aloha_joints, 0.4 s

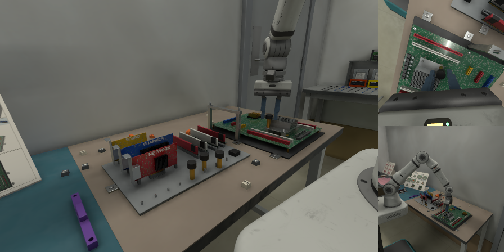R joints 36 39 105 0 36 -161, 486 -309 78, 0 1 -100, 82 57 0, 30. Torso joints 514. Base. Camera 83 274 268, 81 -50 -32, -54 -84 -3
[0.631, 0.689, 1.839, 0.008, 0.620, -2.814, 0.27, 0.514, 0.000, 0.000, 0.000]

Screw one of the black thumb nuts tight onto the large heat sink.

[0.631, 0.687, 1.841, 0.007, 0.621, -2.926, 0.00, 0.514, 0.000, 0.000, 0.000]
